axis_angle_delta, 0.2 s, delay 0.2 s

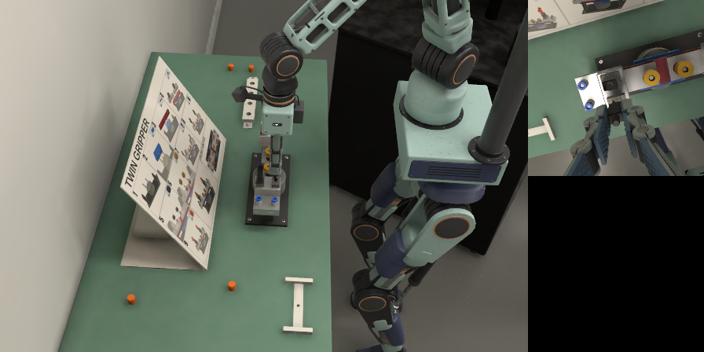R 388 205 184, 1 0 -100, 1 -100 0, 17. Base. Camera 360 1154 1144, 4 -69 -73, -100 -7 1

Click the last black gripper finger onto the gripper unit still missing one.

position: -0.2 -0.1 -0.7; rotation: 0.00 0.00 -1.00 0.5; gripper: 0.9
base: 0.0 0.0 0.0
